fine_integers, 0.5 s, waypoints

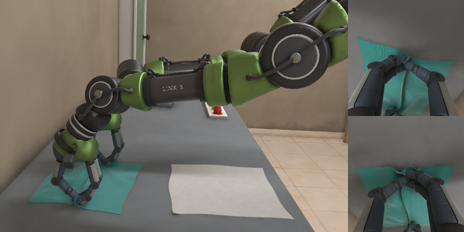R 747 -113 17, -1 0 -100, -100 6 1, 0, tips 0 -5 142, 12 8 145, -12 6 144. L 759 83 14, -1 0 -100, 100 4 -1, 0, tips 0 5 141, 12 -6 143, -12 -7 143. Base. Camera 547 741 397, 2 -96 -28, -100 -4 5
74698,-11276,1662,21460,-22827,-124,0,0,-512,14183,1151,770,14466,-1151,601,14413,75905,8343,1375,-21717,-22598,136,0,0,524,14091,1151,-632,14303,-1151,-705,14343,0,0,0

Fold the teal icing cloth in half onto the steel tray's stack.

74796,-11265,4827,21495,-22807,-102,0,0,1557,12890,1151,-1041,13598,-1151,-1019,13585,75726,8390,4445,-21712,-22592,134,0,0,-1392,12986,1152,840,13596,-1151,857,13636,6,4,2
